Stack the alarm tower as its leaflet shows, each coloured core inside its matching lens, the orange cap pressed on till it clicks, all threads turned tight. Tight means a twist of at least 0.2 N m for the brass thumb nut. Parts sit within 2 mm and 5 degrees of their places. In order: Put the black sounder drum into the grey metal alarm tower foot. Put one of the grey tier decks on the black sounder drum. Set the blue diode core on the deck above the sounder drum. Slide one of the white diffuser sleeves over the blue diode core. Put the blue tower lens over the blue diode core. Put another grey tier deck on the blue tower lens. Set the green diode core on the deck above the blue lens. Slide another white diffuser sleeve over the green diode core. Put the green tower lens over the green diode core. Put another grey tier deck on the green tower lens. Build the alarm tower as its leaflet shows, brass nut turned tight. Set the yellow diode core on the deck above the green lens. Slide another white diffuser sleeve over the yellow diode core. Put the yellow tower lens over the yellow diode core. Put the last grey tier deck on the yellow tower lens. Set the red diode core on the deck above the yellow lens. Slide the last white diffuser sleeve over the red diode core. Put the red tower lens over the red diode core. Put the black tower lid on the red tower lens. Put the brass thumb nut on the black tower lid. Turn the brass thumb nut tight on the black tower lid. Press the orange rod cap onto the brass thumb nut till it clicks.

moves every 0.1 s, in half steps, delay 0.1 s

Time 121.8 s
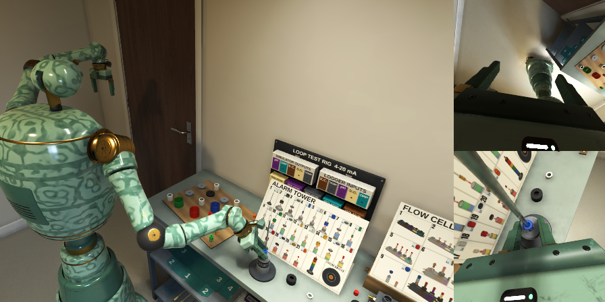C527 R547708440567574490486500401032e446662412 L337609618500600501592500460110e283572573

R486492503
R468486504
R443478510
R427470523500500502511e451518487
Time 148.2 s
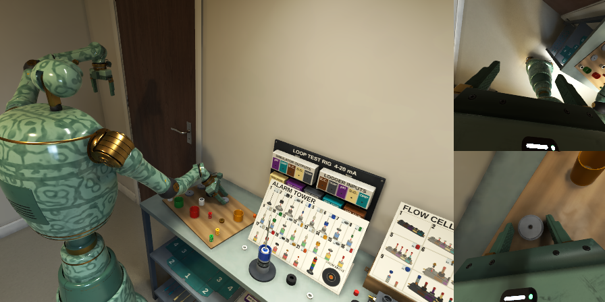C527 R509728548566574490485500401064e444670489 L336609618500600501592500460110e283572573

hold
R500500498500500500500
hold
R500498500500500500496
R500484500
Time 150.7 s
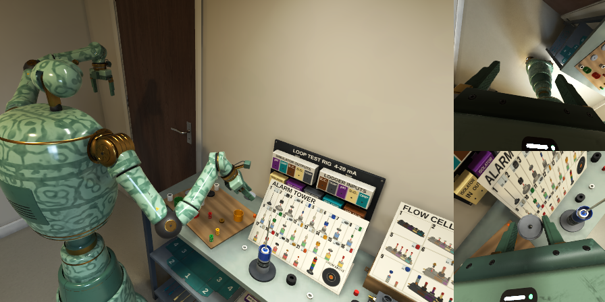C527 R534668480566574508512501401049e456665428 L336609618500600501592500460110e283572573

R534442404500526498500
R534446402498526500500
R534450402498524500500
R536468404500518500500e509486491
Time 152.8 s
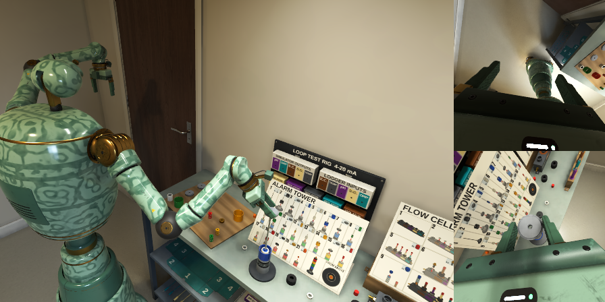C527 R548656441566574491486500401049e458659423 L337609618500600501592500460110e283572573

R498524498
R498534498
R500558500
R500574500
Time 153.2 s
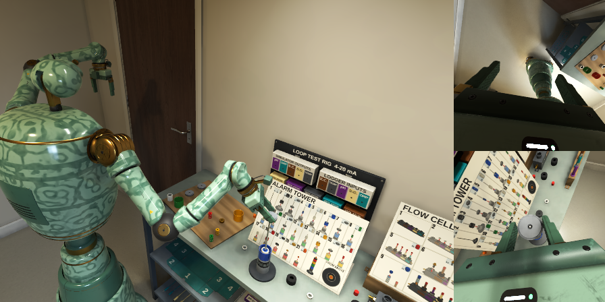C527 R547662441566574491486500401049e456661422 L336609618500600501592500460110e283572573

R500584500
R500586500e466524498
R498586500e468524502
R498584500500500498500
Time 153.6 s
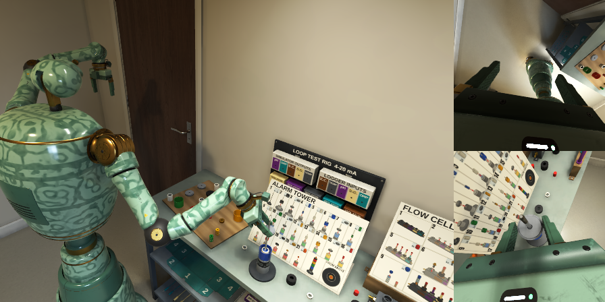C527 R548680441566575491486500401049e450666421 L336609618500600501592500460110e283572573

R498584500
R498576500
R500556500
R500536500
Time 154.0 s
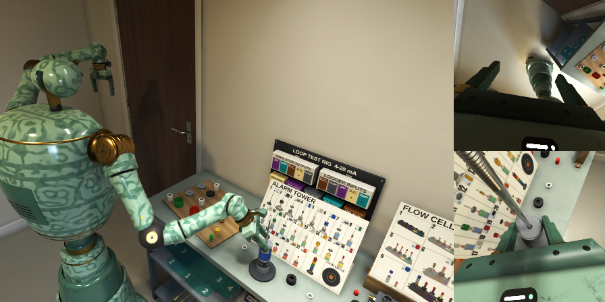C527 R547697441566574491486500401049e444669420 L336609618500600501592500460110e283572573

R498520500
R498512500
hold
hold
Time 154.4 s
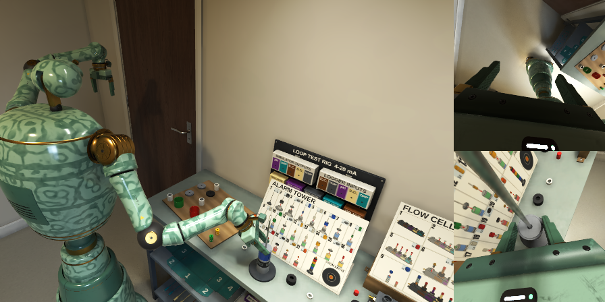C527 R547701441567574491486500401049e443670420 L336609618500600501592500460110e283572573

R500502500500500502515
hold
R500498500500500500500
hold
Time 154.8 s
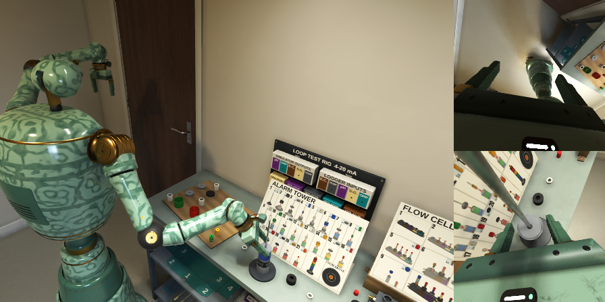C527 R548701441566574491486500401064e443670421 L337609618500600501592500460110e283572573

R498498498
R486494501
R470488504e476512500
R444478510e458520499
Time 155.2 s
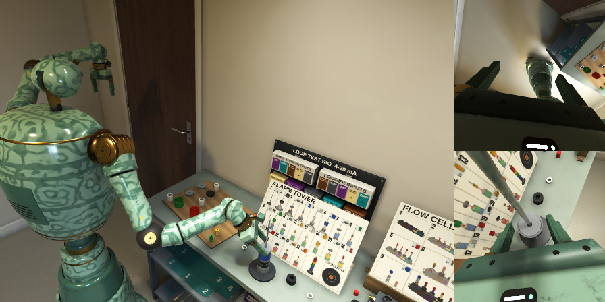C527 R546700441566574491486500401064e442670420 L337609618500600501592500460110e283572573

R423470519500502500468e446524501
R420464539500508500500e455530523
R430462561500516500500e473534552
R439464576500518500500e487536575
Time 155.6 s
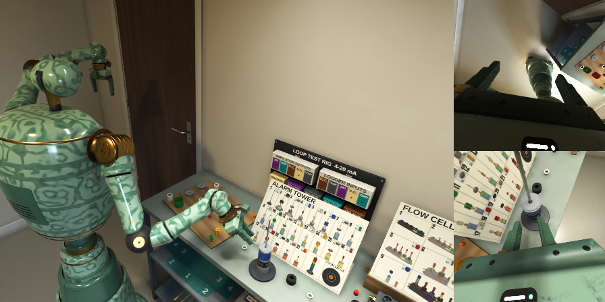C527 R531694447566574488482500402032e433675422 L336609618500600501592500460110e283572573

R443470580500518500500e490536589
R437484578500516502500e477532584
R429502575500510502500e462526567
R422526563500502500500
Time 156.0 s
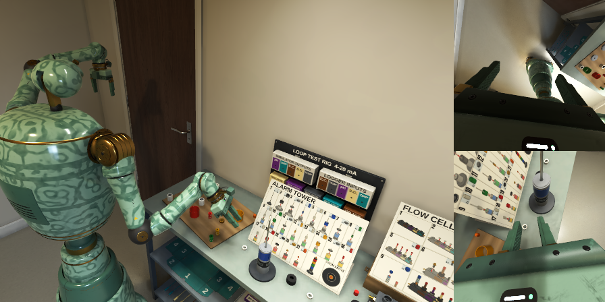C527 R518689463564574481471500404032e429682438 L337609618500600501592500460110e283572573

R421548549500494500500
R422562539500488500500
R426568531500486502500
R432572526500486502500
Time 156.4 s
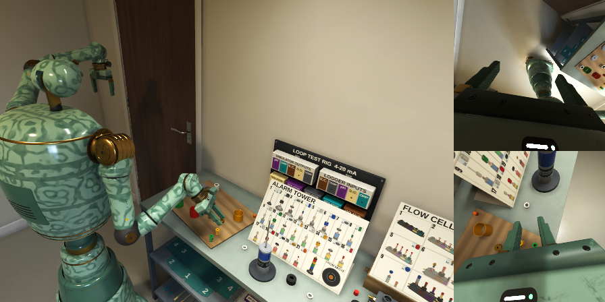C527 R501699473565574483475500403032e416684438 L336609618500600501592500460110e283572573

R443572524500486500500
R469558514
R490542505
R502522500
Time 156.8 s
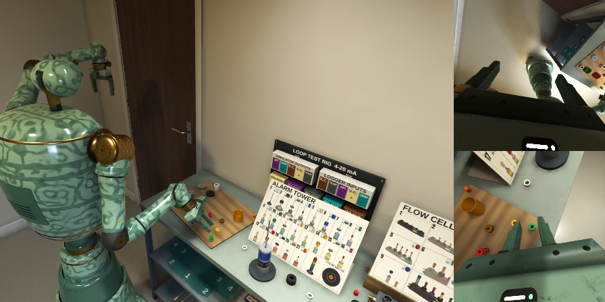C527 R492713477566574488483500402032e408682430 L336609618500600501592500460110e283572573

hold
hold
hold
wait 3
R500498498
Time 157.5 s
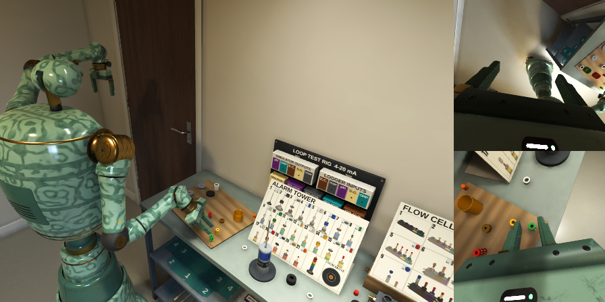C527 R492714477566574488483500402032e408682429 L336609618500600501592500460110e283572573

hold
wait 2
R504510500
R508524497
R510540497502498502500
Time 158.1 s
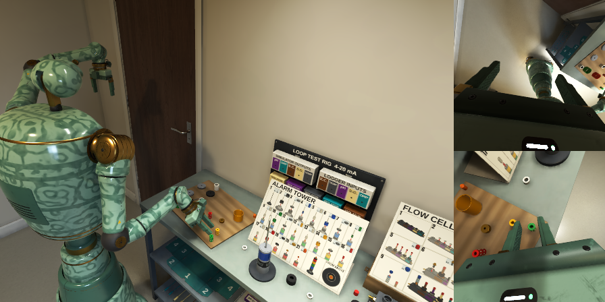C527 R493716477566574488483500402032e409682429 L336609618500600501592500460110e283572573

R508550497
R504544498
R500530500500500500500
R500518500
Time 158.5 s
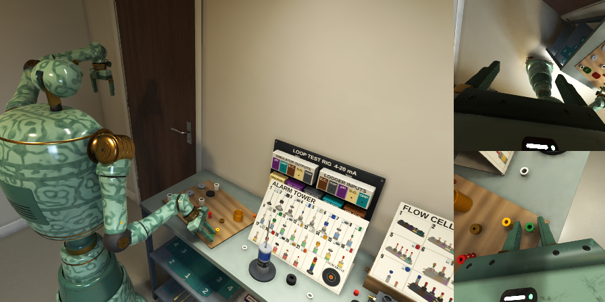C527 R494725476566575489483500401032e411681427 L337609618500600501592500460110e283572573

R500510500
R500504500
hold
hold
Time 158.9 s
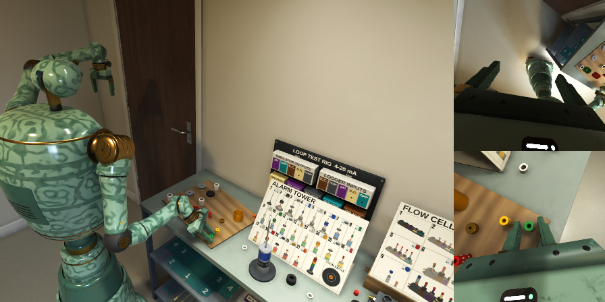C527 R494727477566575489483500401032e411681427 L336609618500600501592500460110e283572573

R500500500500500500482
hold
hold
hold
R500496498500500500496
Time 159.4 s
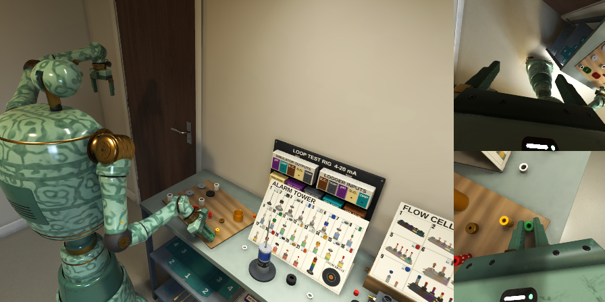C527 R494727477566575489483500401017e411681427 L336609618500600501592500460110e283572573

R500484498
R500466500
R500436500
R504410498
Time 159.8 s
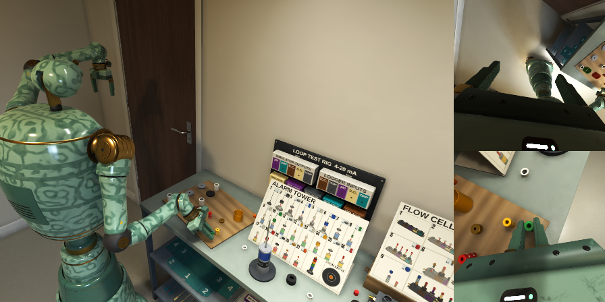C527 R494722477566575489483500401017e411681427 L336609618500600501592500460110e283572573

R519402489500496500500
R537404478500490500500
R550410467500486500500e539492485
R558416460500484500500e549488481
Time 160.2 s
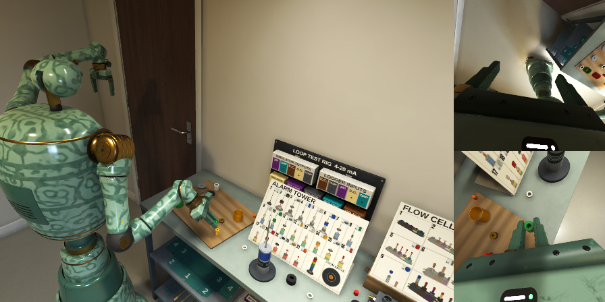C527 R499702473566575493488501401017e413681427 L336609618500600501592500460110e283572573

R561418458500486498500
R562418460500488498500
R562420460500492500500
R562420460
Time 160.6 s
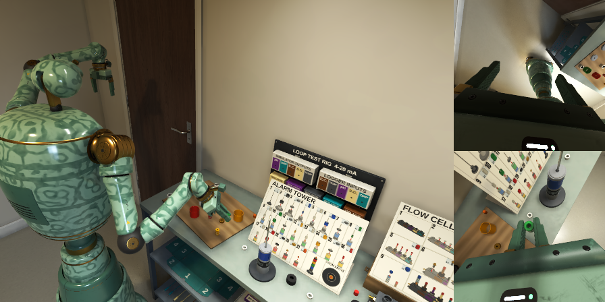C527 R512685465567574499498501400017e425678423 L336609618500600501592500460110e283572573

R561418458e571478508
R561418458500504498500
R561418458500510498500
R561420458498514500500
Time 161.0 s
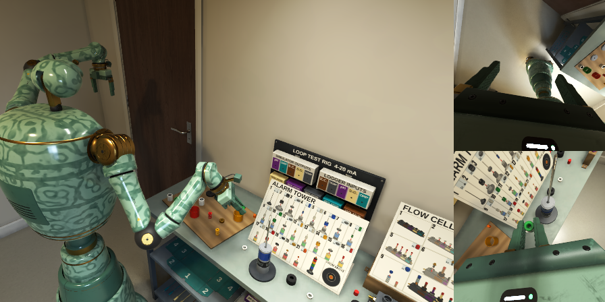C527 R525668456567574499497501400017e440673423 L336609618500600501592500460110e283572573

R563420456498516500500
R565426454500514498500e571454513
R571452451500510498500
R571484451
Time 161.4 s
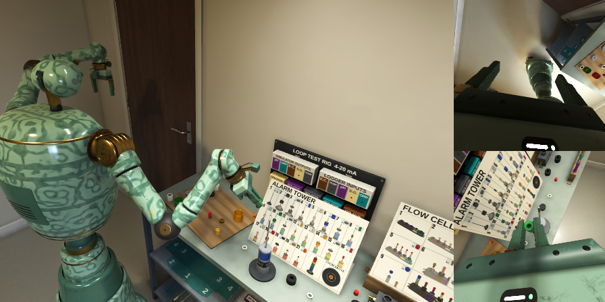C527 R539652447566575492488500401017e456664426 L337609618500600501592500460110e283572573

R550510465
R525524480
R508520494
hold
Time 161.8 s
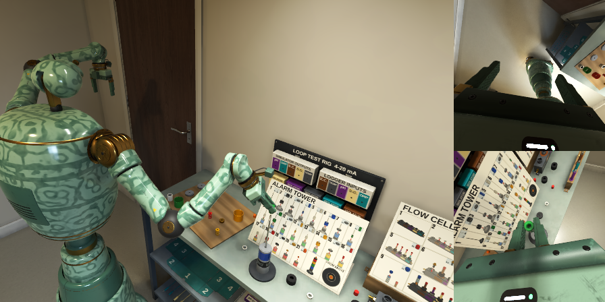C527 R548654440566574491486500401017e460659424 L337609618500600501592500460110e283572573

hold
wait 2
R498500500
R498504500
R498508500500502500500
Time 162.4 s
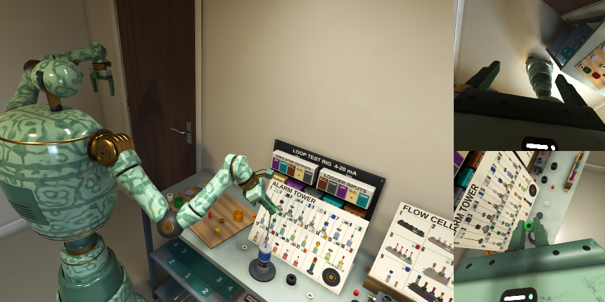C527 R548655441566574491486500401017e459660424 L337609618500600501592500460110e283572573

R500514500
R500520500
R498536498
R500558500
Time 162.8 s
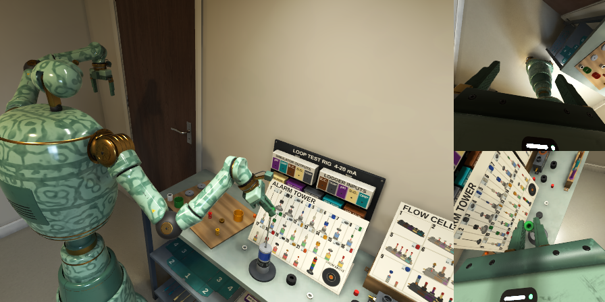C527 R548657440566574490485500401017e458661423 L336609618500600501592500460110e283572573

R500572500
R500576500
R498580500e466522498
R500580500e468522502
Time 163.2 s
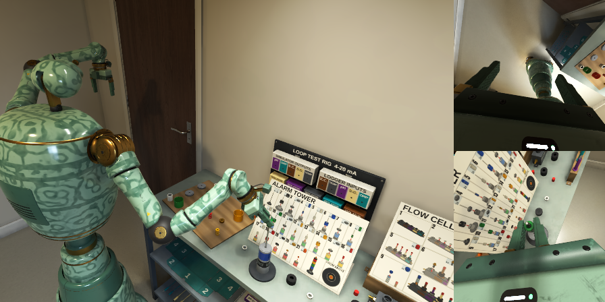C527 R548671441566574490485500401017e452665422 L336609618500600501592500460110e283572573

R500580500
R500578500
R498568500
R498550500
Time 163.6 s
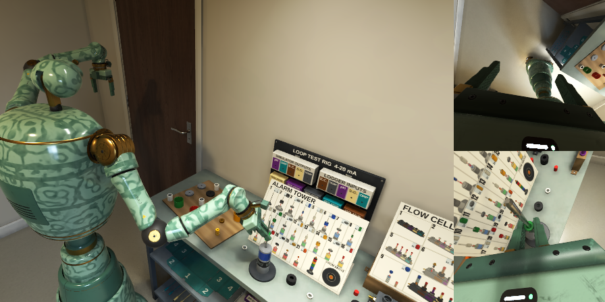C527 R548688441566574490485500401017e446668421 L336609618500600501592500460110e283572573

R498530500
hold
R500502500
hold
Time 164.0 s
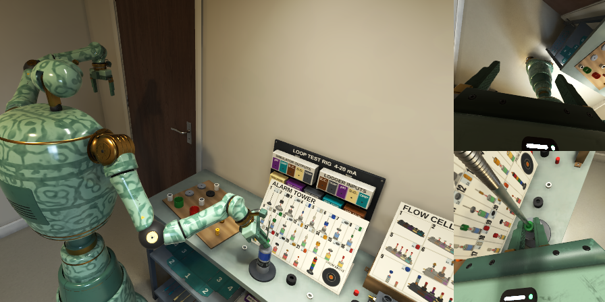C527 R548696441566574490486500401017e444669421 L337609618500600501592500460110e283572573

hold
R500500498
R500504498
hold
R500500498500500500515
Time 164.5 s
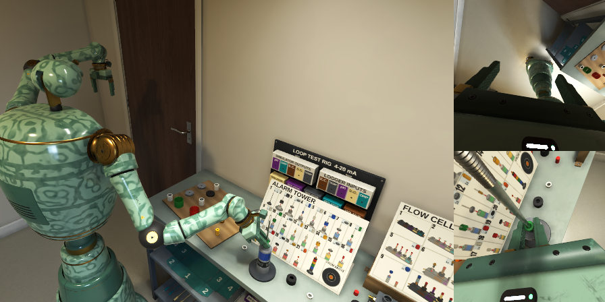C527 R548696441566574491486500401017e444669421 L336609618500600501592500460110e283572573

hold
hold
hold
R496498500
R484494503
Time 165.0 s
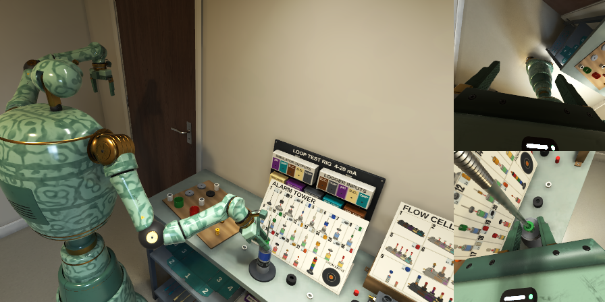C527 R548696440566574491486500401032e444669421 L337609618500600501592500460110e283572573

R468488504e476514502
R443474510e460520501
R423460519500500500511e450522499
R428442533e469518510
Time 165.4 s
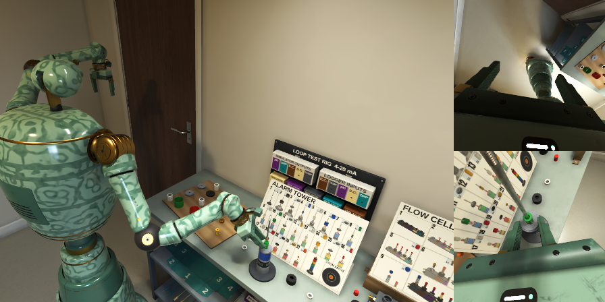C527 R541694441566574491486500401032e439672421 L337609618500600501592500460110e283572573

R445426546e498516526
R459416555e521512543
R466414560e536510558
R464418566
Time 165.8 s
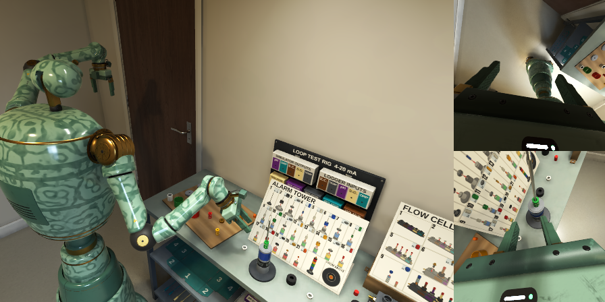C527 R528679450566574491486500401043e436675425 L336609618500600501592500460110e283572573

R459430573
R453452583
R450478589
R448508592
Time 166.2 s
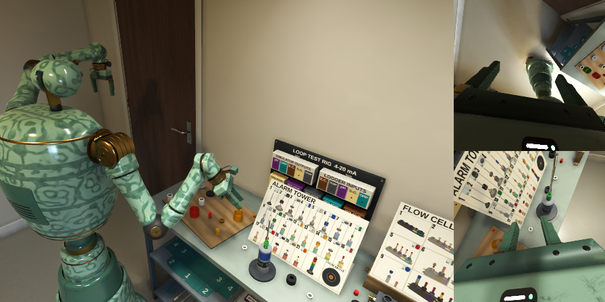C527 R520665465567574490486500401043e442678442 L336609618500600501592500460110e283572573

R448532590
R449546585
R451552583
R451556583
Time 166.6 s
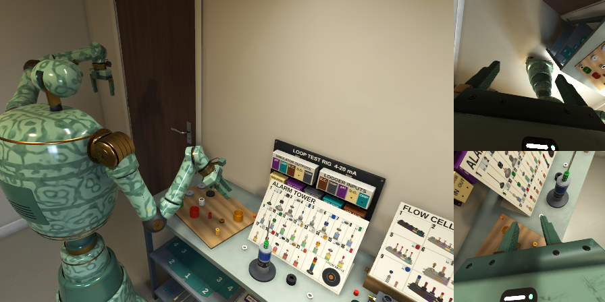C527 R509670483567574490485500401043e437682452 L336609618500600501592500460110e283572573

R451556583
R451556581
R451554581
R451554581
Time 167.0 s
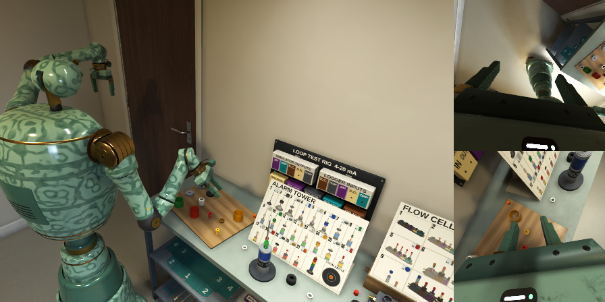C527 R499682501566574490485500401043e431684456 L336609618500600501592500460110e283572573

R451554581
R451554581
R451556581
R451554581
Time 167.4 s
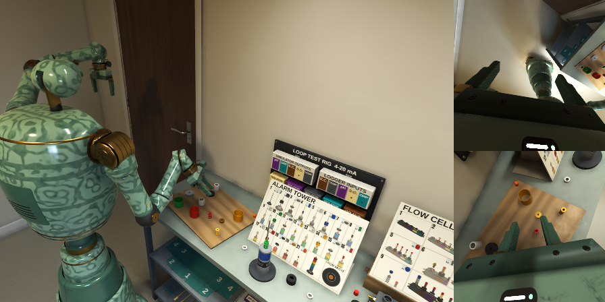C527 R489694518566574490485500401043e427684463 L336609618500600501592500460110e283572573

R451556579
R457558575
R464560564
R481552541
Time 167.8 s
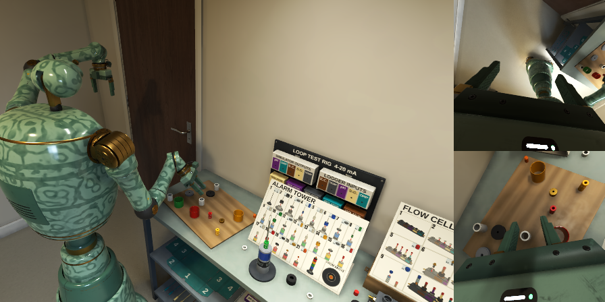C527 R479706535566574490485500401043e424683473 L336609618500600501592500460110e283572573

R495540516
R504522502
hold
hold
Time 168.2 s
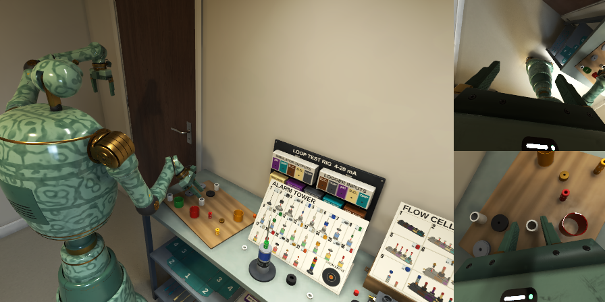C527 R477714541566574490485500401043e425683476 L337609618500600501592500460110e283572573

hold
R504510498
R508522495
R510538495
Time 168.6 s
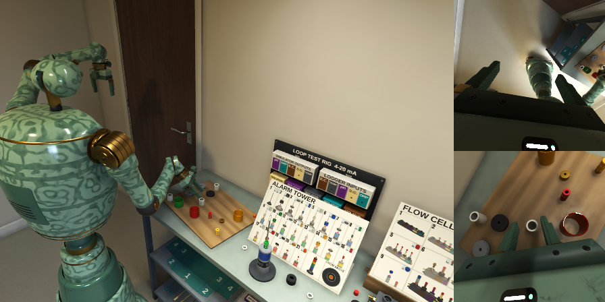C527 R477715541566574490485500401043e425683475 L336609618500600501592500460110e283572573

R510550495
R506542496
R502530498
R500516500
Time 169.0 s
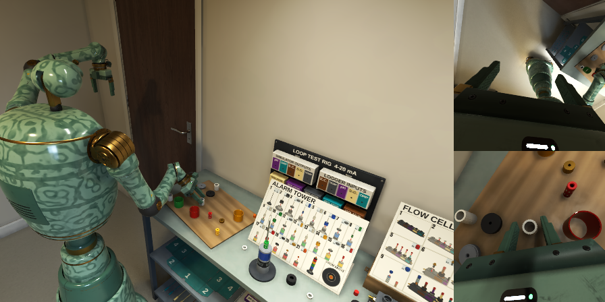C527 R479724540566574490485500401043e428682474 L337609618500600501592500460110e283572573

R498510500
hold
hold
R500498500502500500482
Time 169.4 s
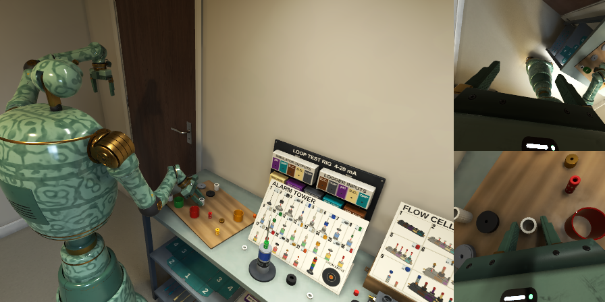C527 R479727540566574490485500401043e428682474 L336609618500600501592500460110e283572573

hold
R500500498500500500500
R500500498
R500496500500500500496
R500484500
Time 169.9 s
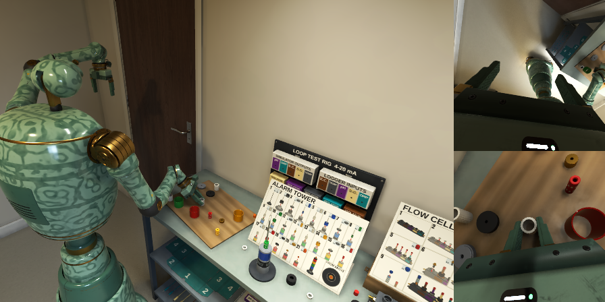C527 R479727540566574490485500401028e428682474 L336609618500600501592500460110e283572573

R500464500
R502436498
R505412492e496500502
R520412469
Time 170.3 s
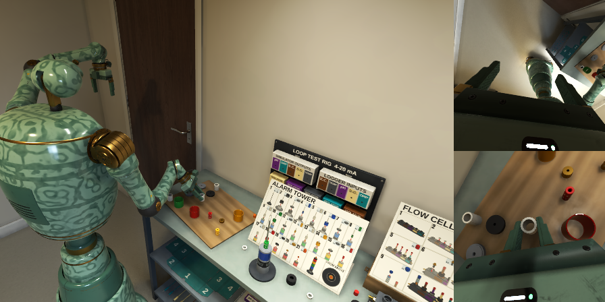C527 R479717540566575491486501401028e427683474 L336609618500600501592500460110e283572573

R538428443
R553446424
R559456416
R561462412
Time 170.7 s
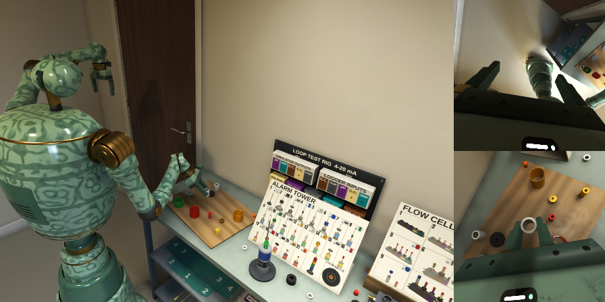C527 R487703528566574491486501401028e429683468 L336609618500600501592500460110e283572573

R561464412
R561464414
R561464414
R559464412
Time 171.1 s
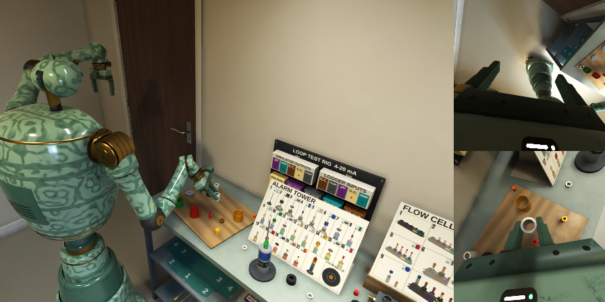C527 R500695510566574491486501401028e435683455 L336609618500600501592500460110e283572573

R559464412
R559464414
R559464414
R559462414
